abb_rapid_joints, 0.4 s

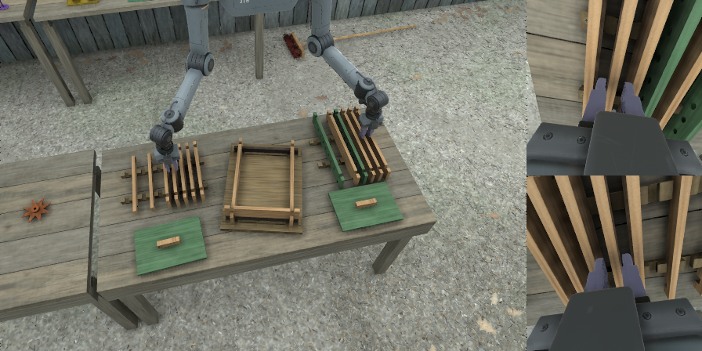R joints 4 1 34 77 8 -81 -42, 376 -469 99, 0 0 -100, 0 -100 0, 24. L joints 0 0 28 82 -4 -81 -24, 378 425 99, 0 0 -100, 0 -100 0, 24. Torso joints 610. Base. Camera 1382 -291 1390, -56 13 -82, 22 98 0
T_ROB_R: MoveAbsJ [3.8,0.7,33.6,77.2,8.2,-80.7,-42.0], vmax, fine, tool0;
T_ROB_R: g_MoveTo 23.6;
T_ROB_L: MoveAbsJ [-0.4,0.3,28.1,81.5,-3.9,-81.3,-24.3], vmax, fine, tool0;
T_ROB_L: g_MoveTo 23.7;
Set_torso [609.8];
Set_base [0.0,0.0,0.0];

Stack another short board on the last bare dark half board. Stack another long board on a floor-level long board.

T_ROB_R: MoveAbsJ [3.9,0.9,33.2,75.7,8.4,-79.2,-41.6], vmax, fine, tool0;
T_ROB_L: MoveAbsJ [0.0,0.7,28.1,79.5,-3.9,-79.8,-24.3], vmax, fine, tool0;
